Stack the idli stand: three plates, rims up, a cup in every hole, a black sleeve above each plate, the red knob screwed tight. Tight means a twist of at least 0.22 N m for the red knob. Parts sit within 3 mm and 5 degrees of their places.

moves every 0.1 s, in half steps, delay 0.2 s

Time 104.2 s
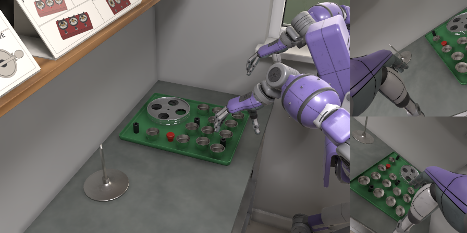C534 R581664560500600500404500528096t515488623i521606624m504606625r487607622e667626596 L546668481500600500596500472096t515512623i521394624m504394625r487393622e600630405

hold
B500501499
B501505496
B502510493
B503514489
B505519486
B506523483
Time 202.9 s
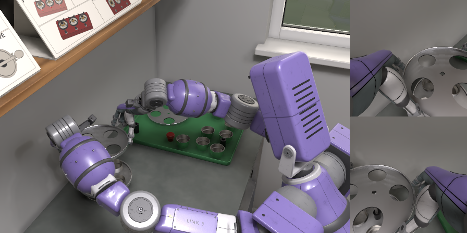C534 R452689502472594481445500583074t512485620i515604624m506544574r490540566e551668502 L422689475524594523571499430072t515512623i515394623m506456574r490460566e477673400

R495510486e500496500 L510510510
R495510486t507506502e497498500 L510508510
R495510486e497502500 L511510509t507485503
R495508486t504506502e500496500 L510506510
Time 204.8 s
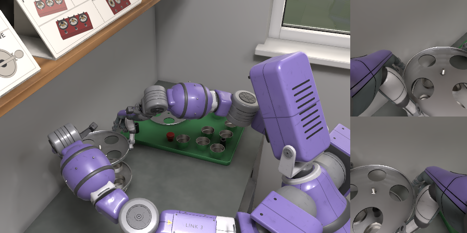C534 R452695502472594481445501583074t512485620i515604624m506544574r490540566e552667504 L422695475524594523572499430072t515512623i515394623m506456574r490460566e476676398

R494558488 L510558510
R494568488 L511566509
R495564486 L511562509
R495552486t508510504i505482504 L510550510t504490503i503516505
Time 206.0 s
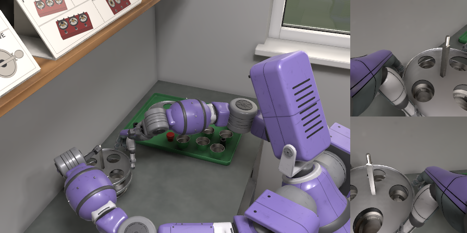C534 R452715502472594480444501583072t511487622i516604624m506544574r490540566e553677509 L422714475524594524572500430071t511513622i511399624m506456569r490460561e475687392

R496500489499496502500t508508502i503484504 L511502506t504492503i504508503m500500498
R501500493499488502500t508504501i503487503 L506502502500512497500t501497501i501502501m500500501r500500501
R507502501499478502500 L497502498498522499500t500501500i500499500
R513502505500474500500t506503500 L489502491498526499500t499502499i500499500
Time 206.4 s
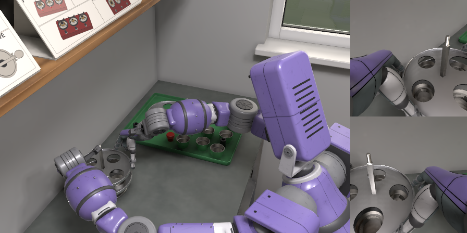C534 R453715502473594479442501581070t513489623i516605624m506544574r490540566e554677510 L422715475525594523570499428070t512512623i511397624m506456567r490460559e475687393

R515500510500476500500 L484500488500524500500t499504499r500500501
R517498508500484500500t498498500 L482500484500516500500t500503499i501499500
R515498510t497496500 L484498485t501502499i501497499m500500502r500500502
R514496508 L487496487t502500500i502497499m500500504r500500503
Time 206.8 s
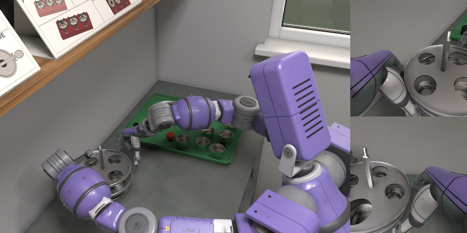C534 R456715504476594475430501572063t518491623i518595627m506544574r490540566e558679516 L419715473528594519558499419073t511515622i511397624m506456568r490460561e476685400

R513490510t498503501i500494501 L489490491t503494502i504502501m500500505r500500505
R508472509t499503501i497506499 L495472496t503492503i503504502
R508456509t499508501i496504498 L502456501t502489504i502507502m500500499r500499500
R529456528502502497500t500511501i497499498e522470517 L513446513500504503500t501497501i501497499m500500501r500500501
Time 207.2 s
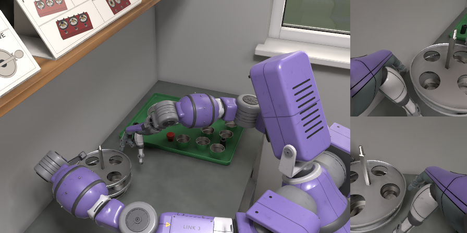C534 R458712506476594475430501571061t515491624i518591628m506544574r490540566e560678519 L417712471529594519558499418068t514511623i515401626m506456573r490460565e476683403

R556466554504504495500t500514501i499492499e545472540 L525444527499510504500i500496499
R571488571505504494500t500504501i500501500 L538454542499512504500e503472515
R578504579506504492500t500506500i500496500m500500498r500500499 L543464549498514506500e505480514
R578512579506504492500t500500499i500499500m500499500r500500501 L546470549499516507500
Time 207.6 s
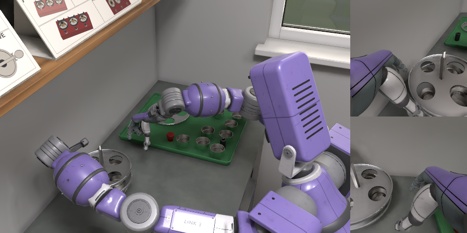C534 R468705516478595478431501573048t515503625i515589626m506544574r490540566e569673526 L421701476527595517553500415066t515508624i515398625m506456574r490460566e477677406

R581514579505506491500t500501499e574502545 L550476547499516507500
R579508577505506494500t500502500i500498500m500500501r500500501 L551472545501514506500
R578512576506504492500t500503500i500497500r500500499 L555478540499514504500
R576516578505504491500t500502500i500500499r500501500 L557484537498516506500
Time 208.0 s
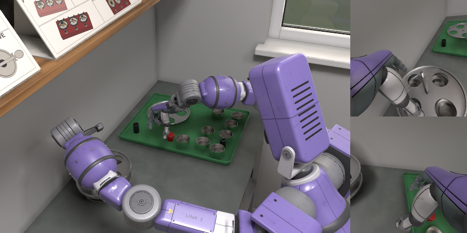C534 R485707533482597483434501576046t515504624i515588626m506543574r490540566e584674536 L432695486524596513543502410066t515508624i515398625m506456574r490460566e477674408

R576512578506506492500t500502500i500499500e568504523 L561482532499516507500
R579512577506506492500t500507500i500494500m500500498r500500498e566500519 L563484527499516507500
R579512577506504492500t500501500i500499500m500500499r500499500e567506515 L565486521501516506500e498504496
R581516579506504492500i500501500m500500501e566510513 L569490519499516504500
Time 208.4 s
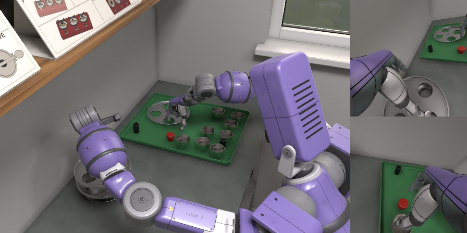C534 R502710550487598488437501578041t515508624i515585626m506544574r490541566e599675541 L444691493520598510532503405066t515508624i515398625m506456574r490460566e478674408

R578514579506506492500m500500501r500500501e564508509 L569490519498514506500
R578510579506506492500i500502500e559504506 L569488516499514507500
R579512577506504492500 L570488514501516506500
R579512577506504492500 L570488514499516504500
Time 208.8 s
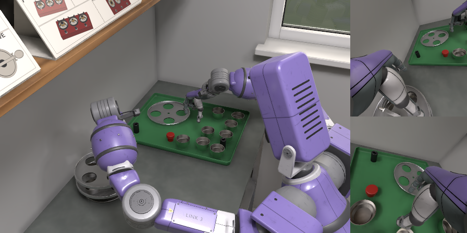C534 R519713568492599493440501580042t515508624i515586626m506544574r490540566e613677544 L459689497516599507521503402066t515508624i515398625m506456574r490460566e477674407

R578514579506506492500 L572490516498516506500
R573512575505506494500 L569490516498514506500
R570510570505506494500e538502497 L569490516499514504500
R555508553504504495500 L567490515499516504500
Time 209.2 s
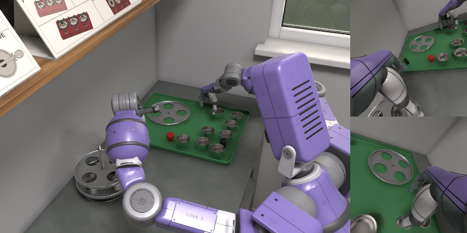C534 R536716585497600497443500582042t515508624i515586626m506544574r490540566e623680544 L474687500512599504510503401066t515508624i515398625m506456574r490460566e478673409

R537506537504502495500 L569490513499516507500
R521506522 L572492516499516507500
L569490516499514504500
L570490514499514504500e510484523
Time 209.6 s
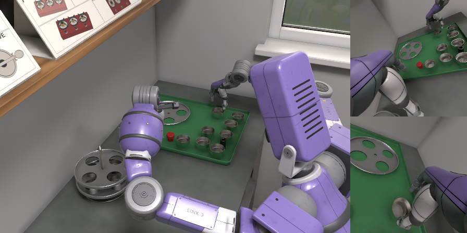C534 R545718593500600500445500583042t515508624i515586626m506544574r490540566e627680544 L489685504507600503498503400066t515508624i515398625m506456574r490460566e479671413

L570488514499516507500e511482524
L572488516499516507500e513484528
L569492516499514504500e515484532
L557492512499512504500
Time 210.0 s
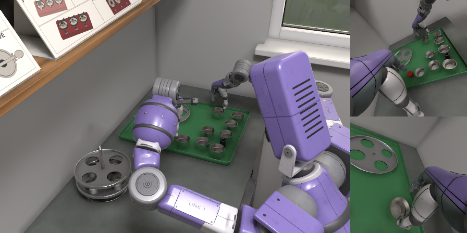C534 R545718593500600500445500583042t515508624i515586626m506544574r490540566e627680544 L504682507503600501487502401066t515508624i515398625m506456574r490460566e481668419

L544494509499510504500
L525496504
L509498502500502500500
hold
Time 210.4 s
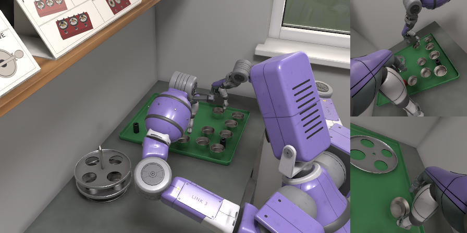C534 R545718594500600500445500583042t515508624i515586626m506544574r490540566e627680544 L513681509500600500480500402066t515508624i515398625m506456574r490460566e484666423

hold
R500516500
R502530501502502501500
R502536501
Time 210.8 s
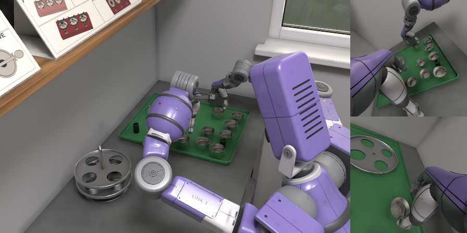C534 R545719593500600500445500583042t515508624i515586626m506544574r490540566e627680544 L513681509500600500480500402066t515508624i515398625m506456574r490460566e484666423

R502536501500502500500t500502500i500498500
R500532500t500508500i500492500
R500524500t500512500i500488500
R500514500t500511500i500488500
